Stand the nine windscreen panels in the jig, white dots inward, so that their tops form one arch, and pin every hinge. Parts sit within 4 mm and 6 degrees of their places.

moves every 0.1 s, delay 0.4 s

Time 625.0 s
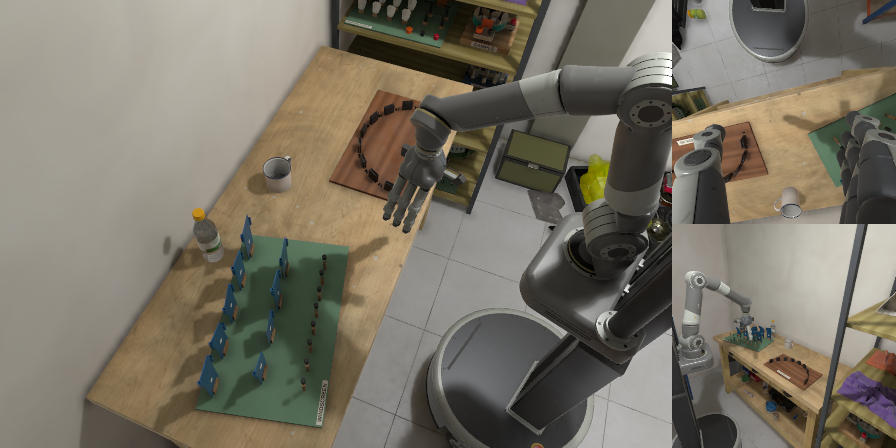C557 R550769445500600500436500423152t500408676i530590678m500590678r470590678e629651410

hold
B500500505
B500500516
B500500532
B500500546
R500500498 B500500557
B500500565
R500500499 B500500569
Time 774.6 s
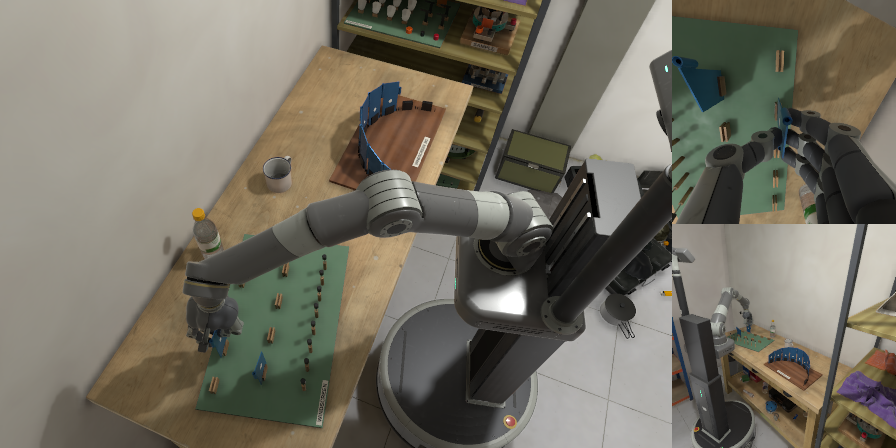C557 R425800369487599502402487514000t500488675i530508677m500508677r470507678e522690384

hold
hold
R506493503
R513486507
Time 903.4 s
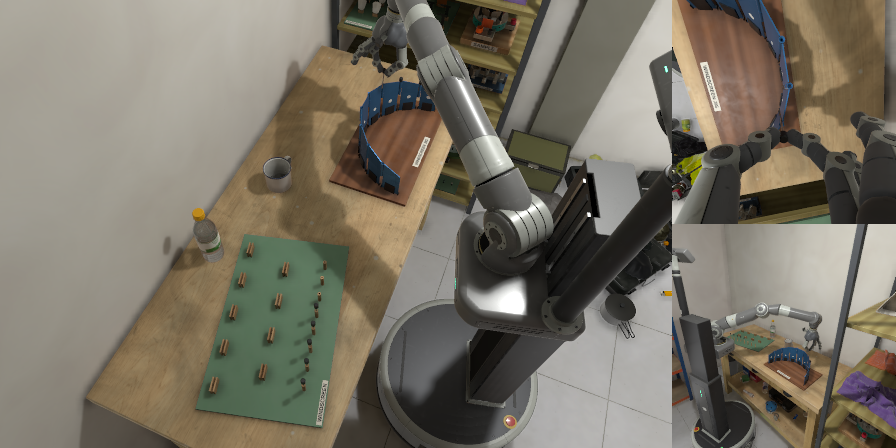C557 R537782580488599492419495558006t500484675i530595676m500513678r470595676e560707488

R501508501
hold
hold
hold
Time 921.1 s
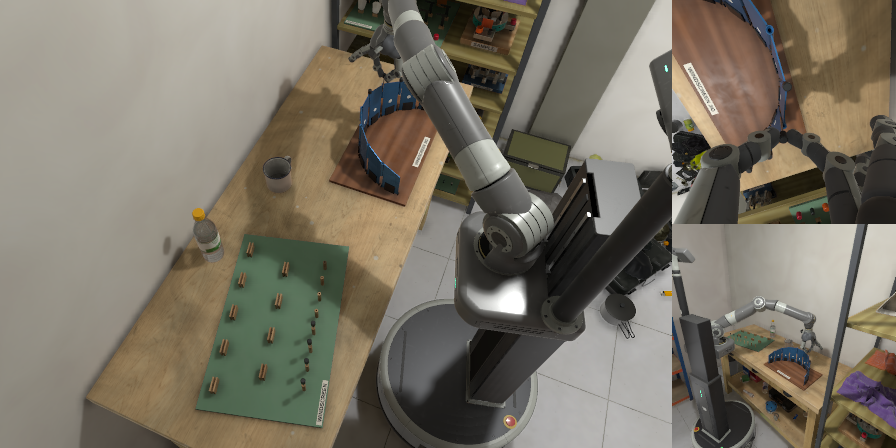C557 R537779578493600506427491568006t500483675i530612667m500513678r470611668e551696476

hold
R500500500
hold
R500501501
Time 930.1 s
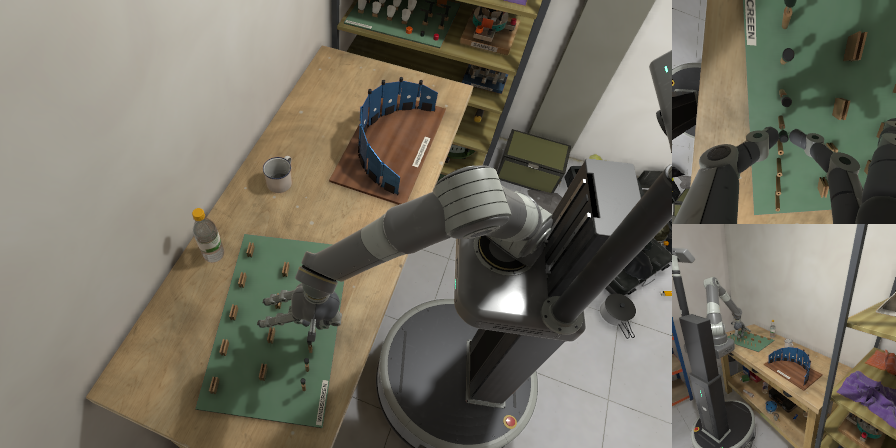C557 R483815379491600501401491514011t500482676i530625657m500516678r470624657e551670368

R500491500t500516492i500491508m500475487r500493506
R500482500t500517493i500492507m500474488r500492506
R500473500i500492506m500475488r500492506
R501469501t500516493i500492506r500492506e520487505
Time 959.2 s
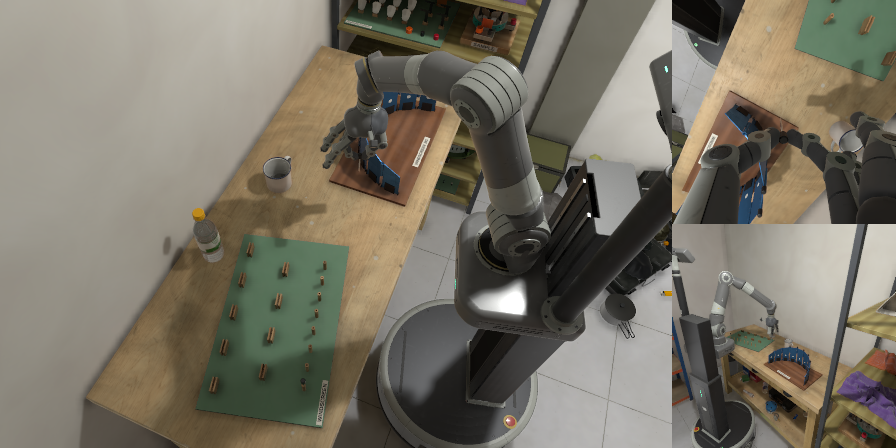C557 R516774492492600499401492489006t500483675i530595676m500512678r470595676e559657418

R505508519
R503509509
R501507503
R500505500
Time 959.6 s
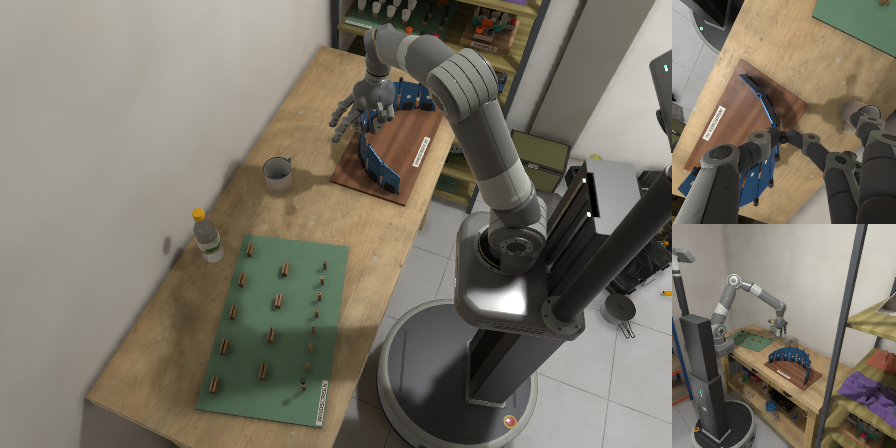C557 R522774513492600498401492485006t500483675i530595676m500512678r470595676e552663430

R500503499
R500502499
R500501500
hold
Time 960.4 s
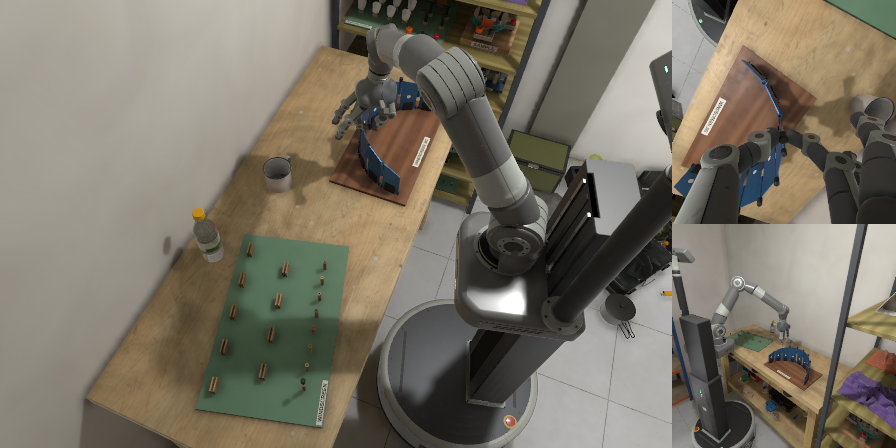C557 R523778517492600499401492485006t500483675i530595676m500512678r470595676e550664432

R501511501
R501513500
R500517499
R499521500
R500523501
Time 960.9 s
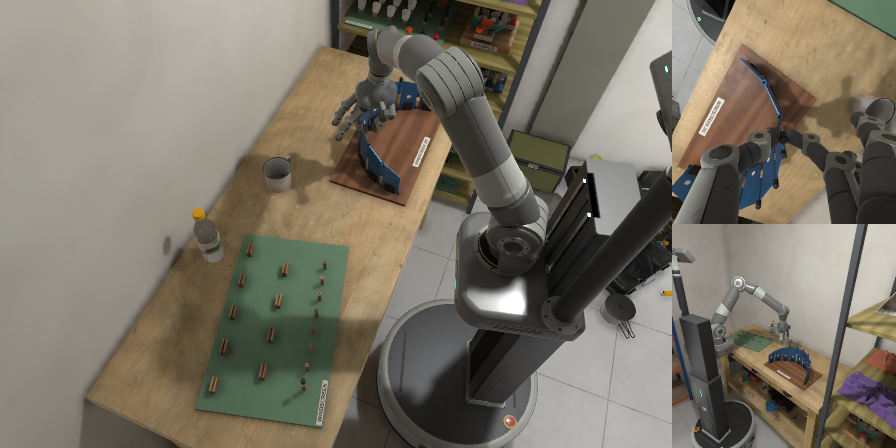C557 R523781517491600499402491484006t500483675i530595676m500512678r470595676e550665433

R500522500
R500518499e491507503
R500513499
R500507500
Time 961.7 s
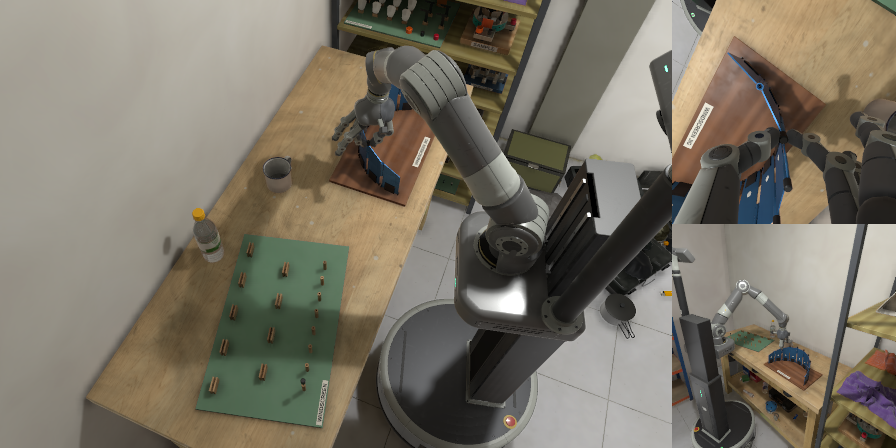C557 R523796517491600499402491484006t500483675i530595676m500512678r470595676e544671438

Rt500504499m500493498r500499500
R500500500t500499500m500501500r500501500
Rt500498500m500502500r500501500
Rt500497500m500503500
R500499500t500496500m500503500
R500497500t500492500i500514493m500509500r500514492
R500496500t500494500i500520489m500507500r500517491
R500492500t500497500i500522487r500517490
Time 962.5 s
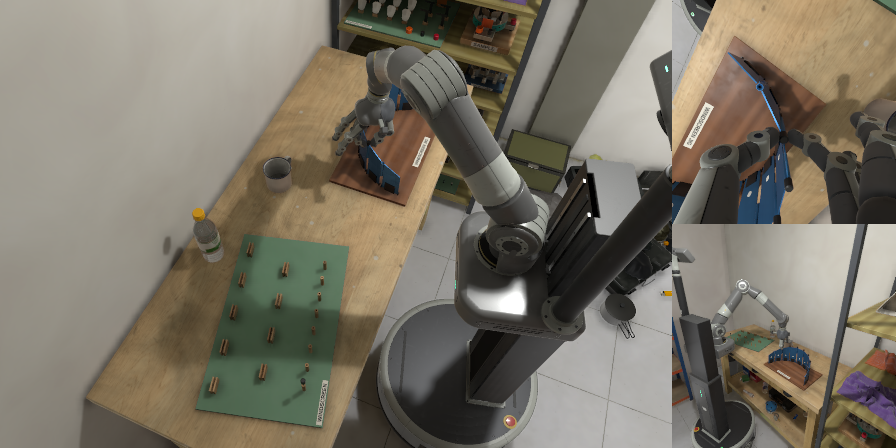C557 R523796517491600499402491484011t500481676i530595676m500515678r470596676e544671438

R500485500t500499500i500516489r500515489
R499471496i500511491r500513490
R497460490i500507494
R495461479500501500500r500506495
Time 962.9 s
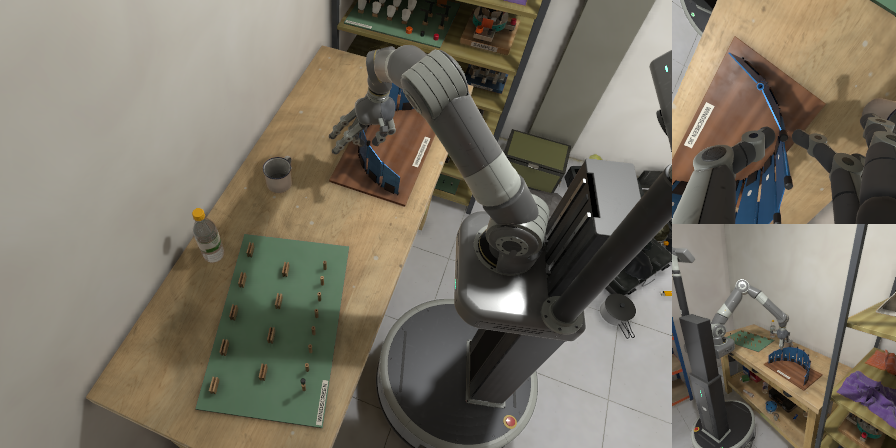C557 R523794517491600499402491484024t500475676i530612667m500522678r470611668e545670437

R492469467500502500500r500502498e519481469
R489481457500502499500
R487492451500502499500r500501499
R487500449499503500500
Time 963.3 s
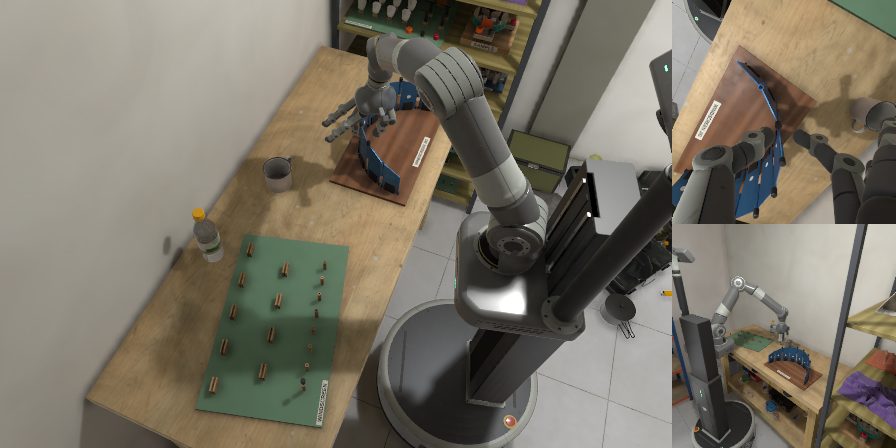C557 R522779512490600499402490485025t500475676i530624658m500523678r470623658e552662429

R487505449499503500500
R487508449499502499500
R486509449499502499500e514494482
R486510449499503500500e514495483
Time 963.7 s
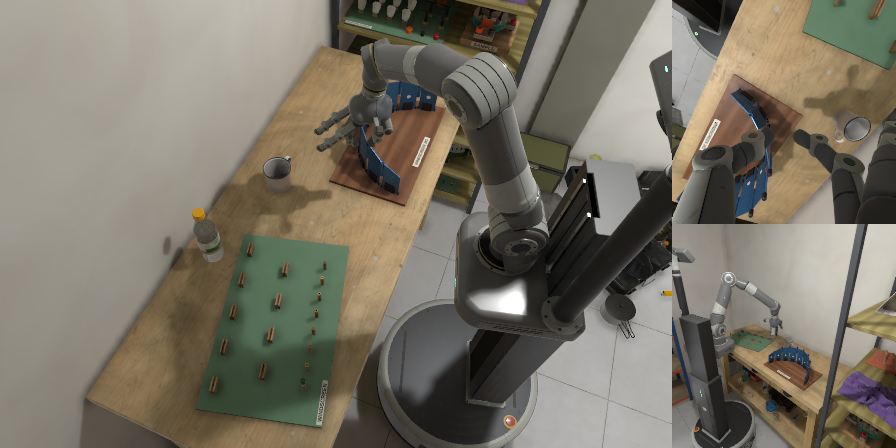C557 R516774491490600500401490489025t500475676i530625657m500523678r470624657e562655416

R487510449e514496486
R488509450500502500500e512496488
R488509450500503500500e509497489
R487510449499503500500e507499489
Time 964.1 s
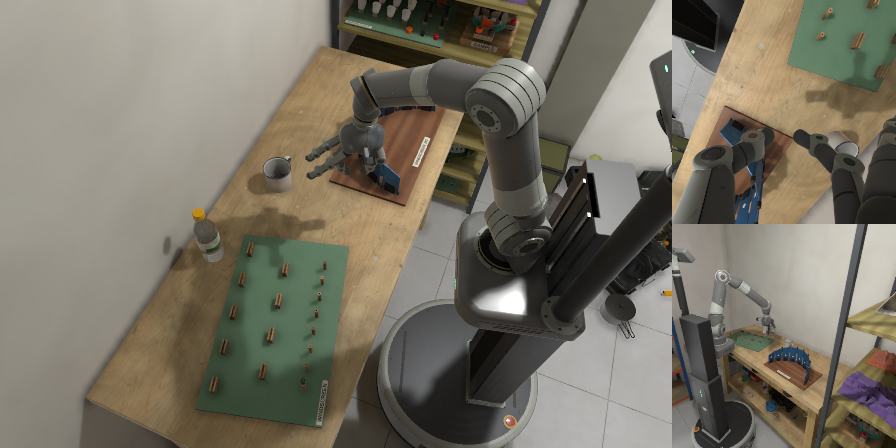C557 R510778469491600500401491493025t500475676i530624657m500523678r470624657e569652408

R487510450499502500500e504500488
R487509450499502500500e501501487
R487509449499502500500e498501484
R487509449500502500500
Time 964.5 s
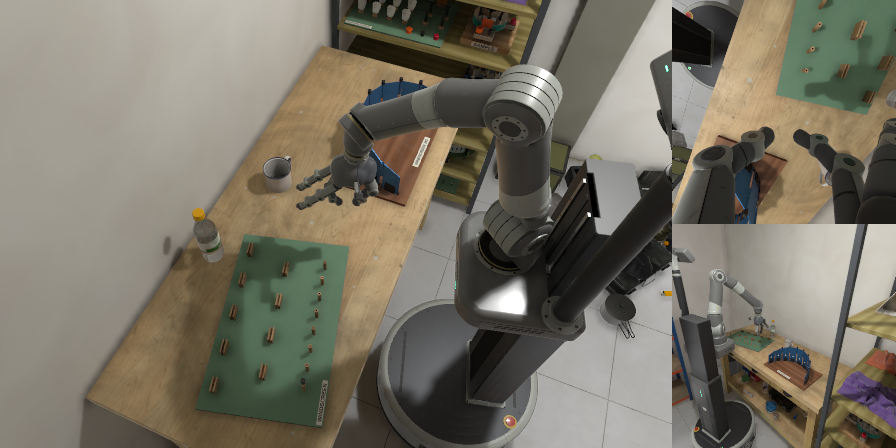C557 R504782446491600501400491497025t500475676i530624657m500523678r470624657e574651402

R487509449500502501500
R487510450499503501500
R487509450
R487509450499502500500
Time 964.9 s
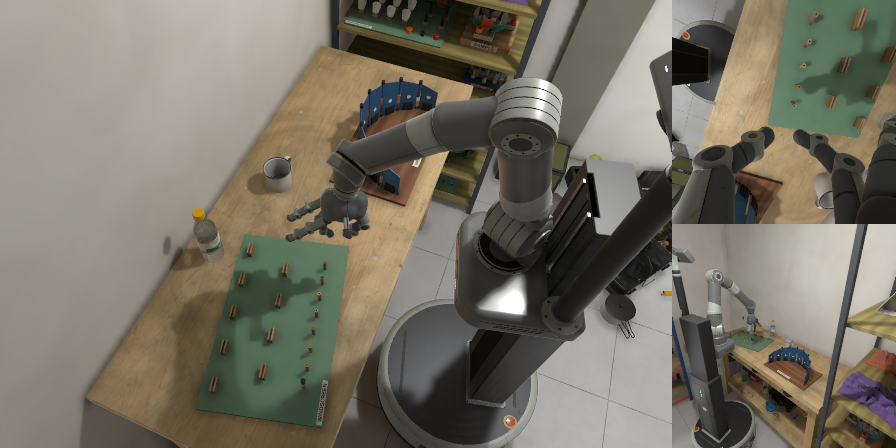C557 R498786423492600501400492500025t500475676i530624657m500523678r470624657e573652395

R487509449499503500500e493510471
R488510449
R487509449500502501500
R487509451500503501500
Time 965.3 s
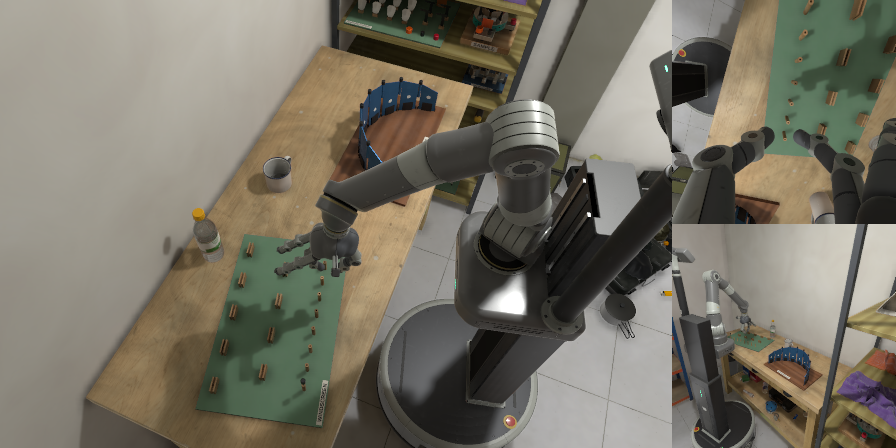C557 R492791401491600501400491504025t500475676i530624657m500523678r470624657e570655385

R487510450499502500500
R487510450499502500500
R487511450499502501500e495518470
R488512452499502501500e495520470
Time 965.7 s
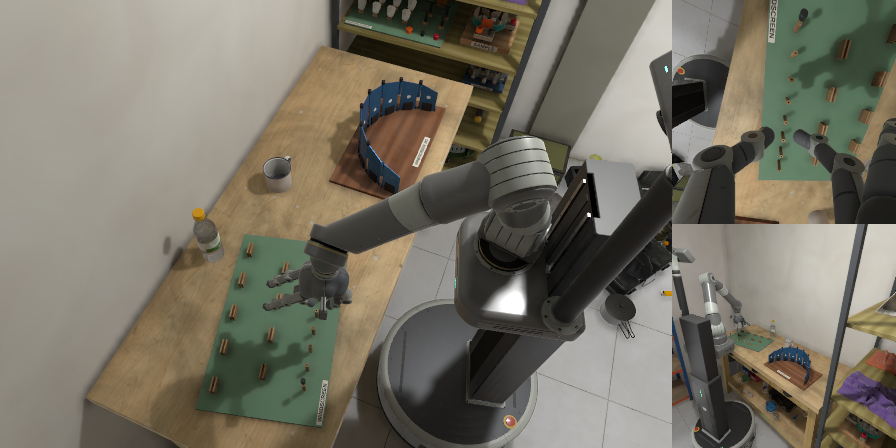C557 R487795378491600502401491509025t500475676i530624657m500523678r470624657e567661371

R489513454499502500500
R490514462499502500500
R492515472
R496513484
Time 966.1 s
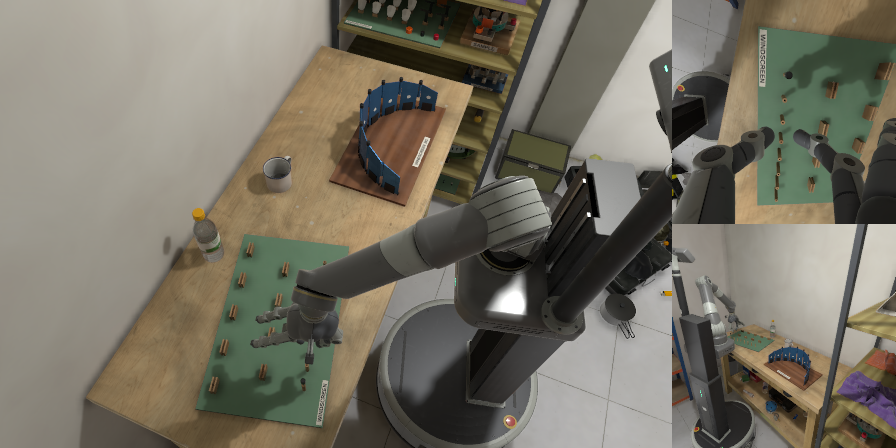C557 R481800355491600502401491512025t500475676i530624657m500523678r470624657e564669357

R498509494
R499504499
hold
hold
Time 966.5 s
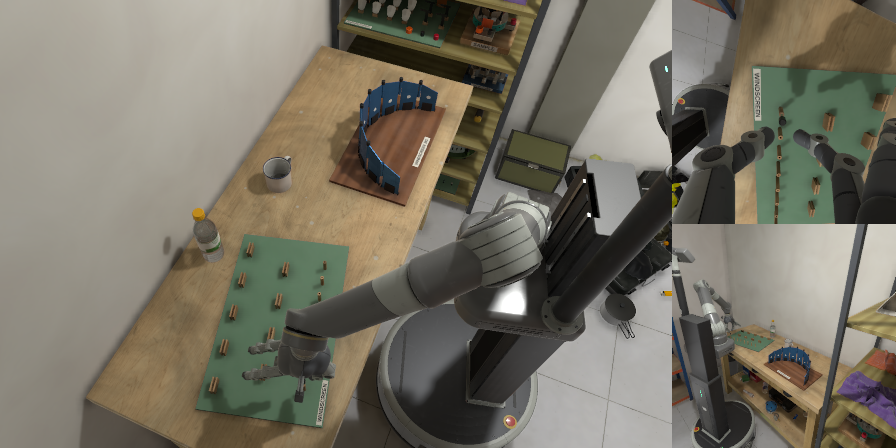C557 R478807342492600502401492514025t500475676i530624657m500523678r470624657e561677349

R500509501500501501500t500504500m500496500
R500518501m500495500
R500517500t500505500m500495500
R500510500t500505500m500495500
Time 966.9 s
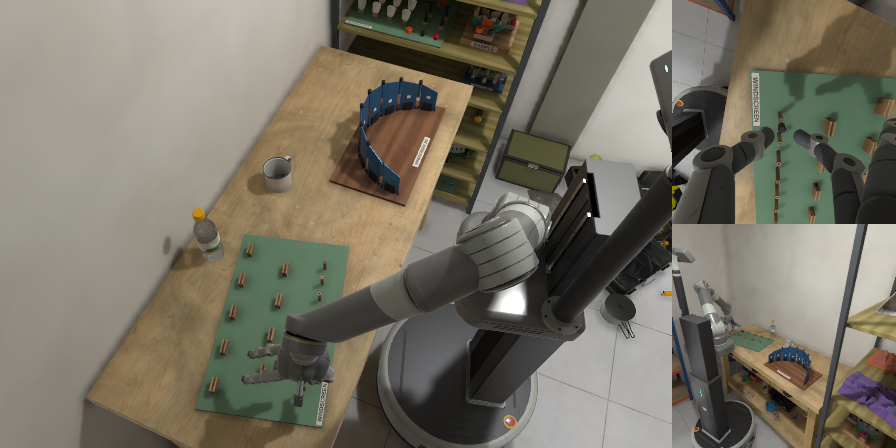C557 R478808342492600501401491514025t500475676i530624657m500523678r470624657e560677349

R500505500t500504500m500495500
Rt500504500m500495500
Rt500504500m500495500
Rt500501500m500499499
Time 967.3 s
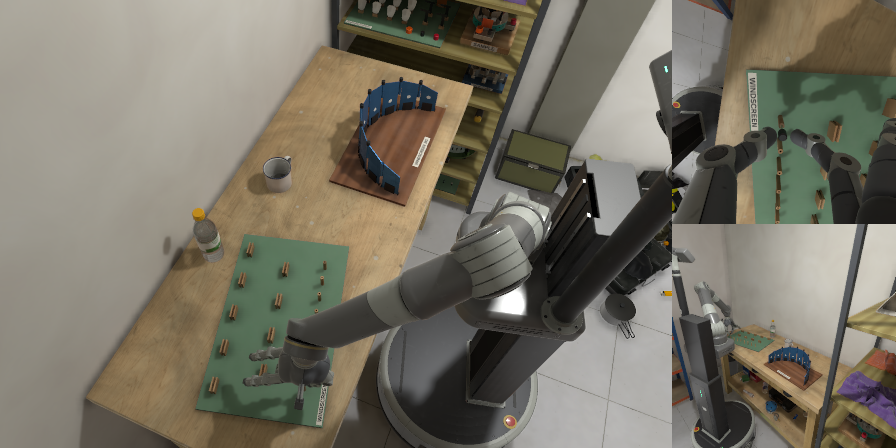C557 R477814342491600502402491515015t500479676i530624657m500518678r470624657e558680348

Rt500506498i500498501m500490496r500497503
R500498501t500512495i500495504m500480491r500493506
R500491501t500516492i500492507m500474487r500493506
R500482500i500492506r500492506
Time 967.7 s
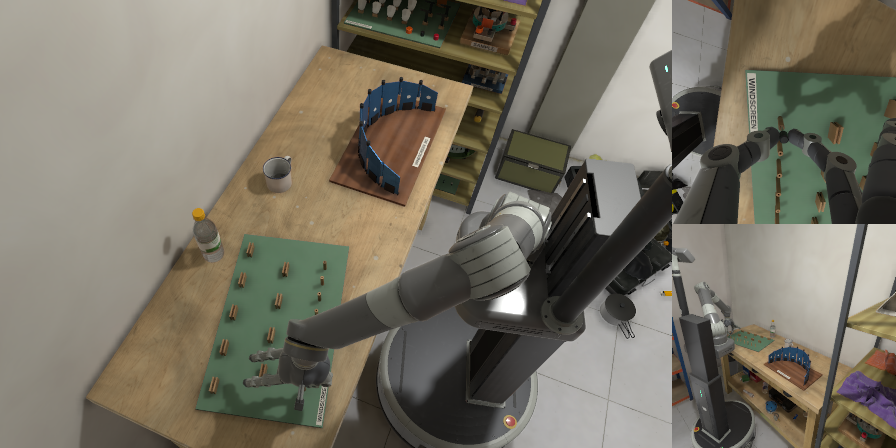C557 R477815342491600501402491515009t500482676i530624657m500515679r470624657e558680348

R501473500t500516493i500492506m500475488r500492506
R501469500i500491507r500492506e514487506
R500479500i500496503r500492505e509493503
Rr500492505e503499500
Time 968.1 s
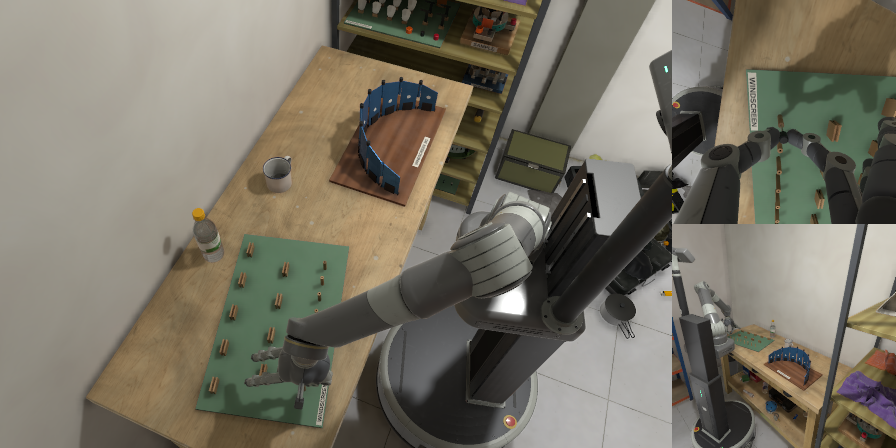C557 R477811342491600501402491515006t500484675i530618663m500513678r470618663e559678349

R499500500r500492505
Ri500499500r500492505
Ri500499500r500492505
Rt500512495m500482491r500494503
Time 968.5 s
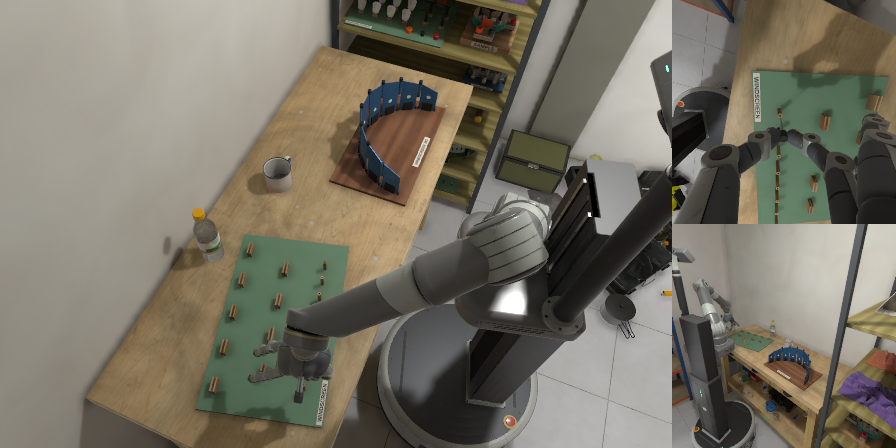C557 R478802342491600501402491515006t500484675i530608670m500513678r470608669e563675351

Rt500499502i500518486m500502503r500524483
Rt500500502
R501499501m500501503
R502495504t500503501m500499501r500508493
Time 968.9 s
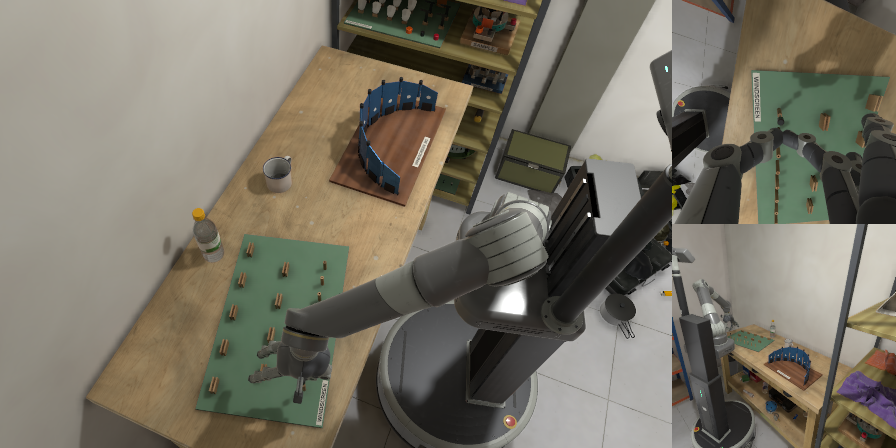C557 R477802342491600501402491515000t500488673i530607670m500505675r470599675e563675350

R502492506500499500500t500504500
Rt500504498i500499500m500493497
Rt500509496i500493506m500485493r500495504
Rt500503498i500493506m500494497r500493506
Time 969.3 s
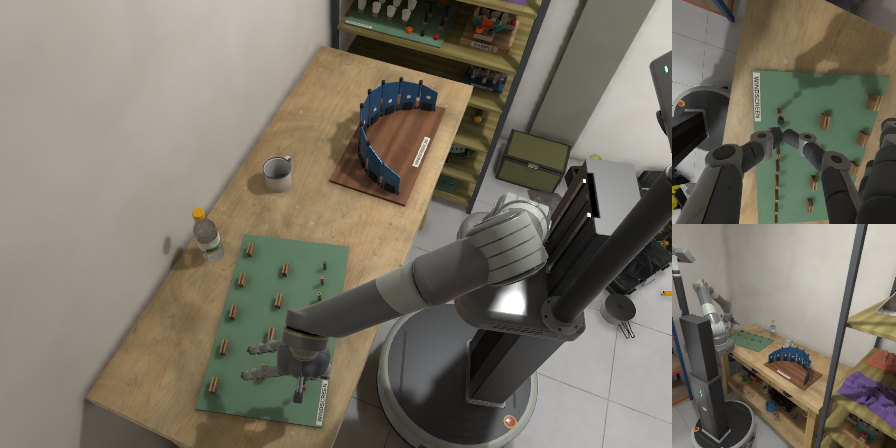C557 R478801343491600501402491515000t500487676i530624657m500508678r470624658e564674351

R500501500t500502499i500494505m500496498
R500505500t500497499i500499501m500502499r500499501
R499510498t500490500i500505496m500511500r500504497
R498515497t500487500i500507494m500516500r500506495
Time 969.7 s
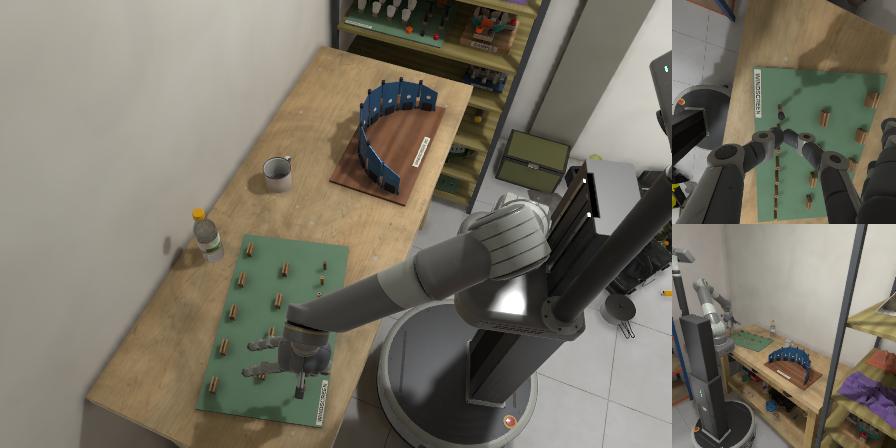C557 R478800343491600501401491514000t500488676i530620661m500507678r470621660e564673352

R499516497m500514501
R500511498i500503497
R500506499t500497500
Rm500501500
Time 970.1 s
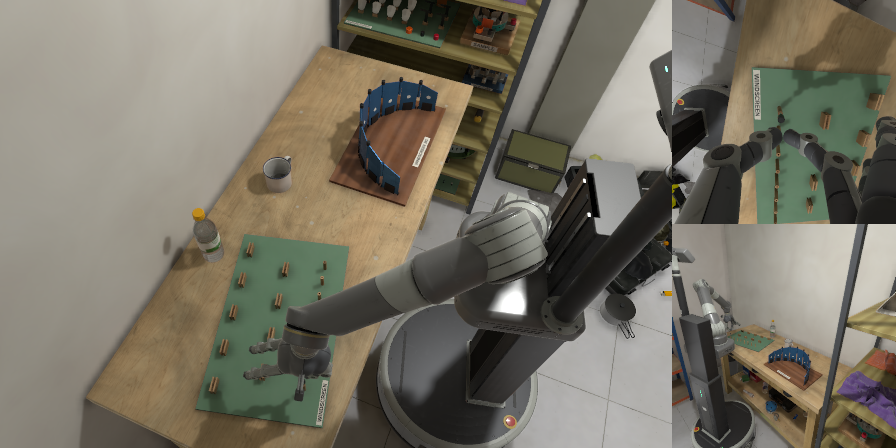C557 R478804343491600501401491514010t500481675i530622660m500515678r470622659e562675350

hold
hold
R500509499500501500500t500505500m500495500
R500517499
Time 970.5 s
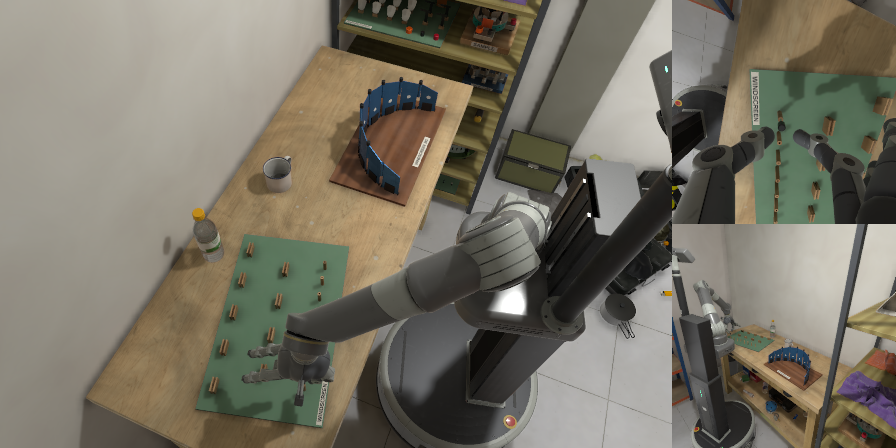C557 R477808342491600501401491514025t500475676i530624657m500523678r470624658e561677349

R500517499m500495500
R500511500t500505500m500494500
R501505500t500505500m500495500
Rm500495500
R500500500t500505500m500494500
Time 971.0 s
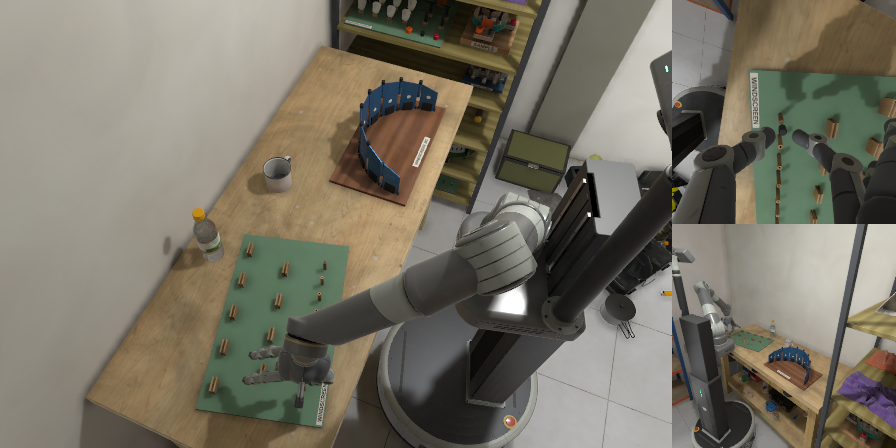C557 R477812342491600502402491515018t500478676i530624657m500519678r470624658e558680348

Rt500503499i500499501m500494498
Rt500509496i500495504m500484493r500497503
Rt500514493i500493506m500476487r500493506
R500499500t500516493i500492506m500475487r500491508
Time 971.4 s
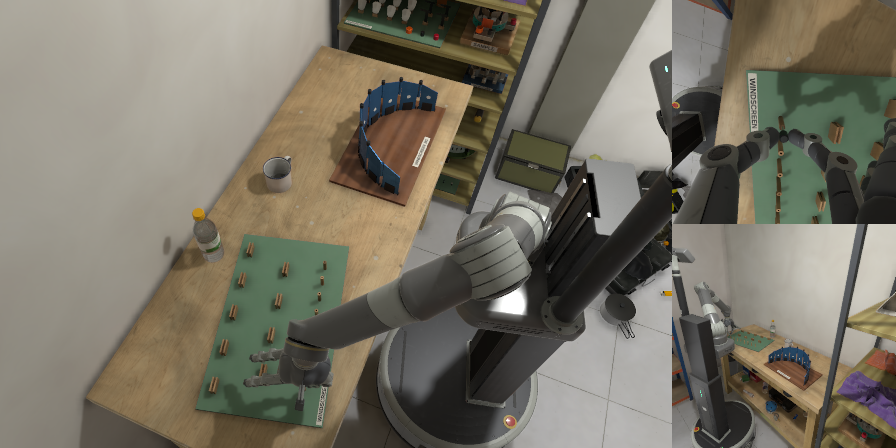C557 R478814342491600502402491515010t500482676i530624657m500515679r470624658e558680347

R500497500t500517493i500492506m500474487r500492507
R500490500i500492506r500492506
R500482500i500492505r500493505
R500473500i500492505r500495504
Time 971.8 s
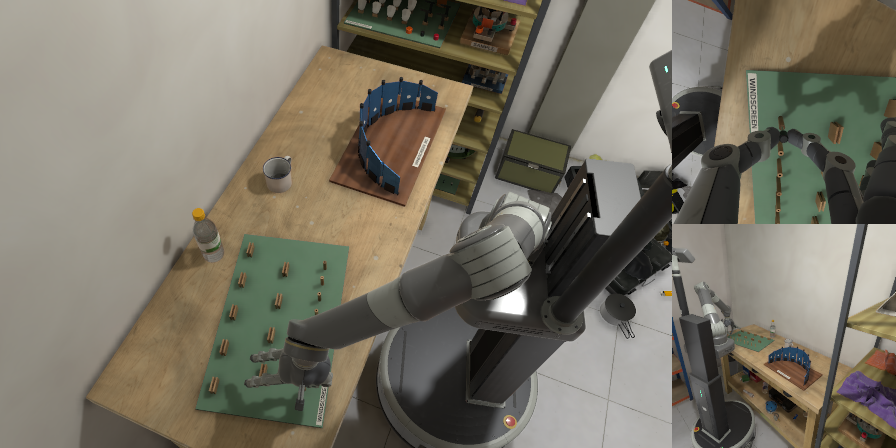C557 R478814342491600502402491515006t500483675i530620661m500513678r470620661e558680347

R500470501i500492505r500494504
R500480501i500492505r500497502
Ri500492504
Ri500492504
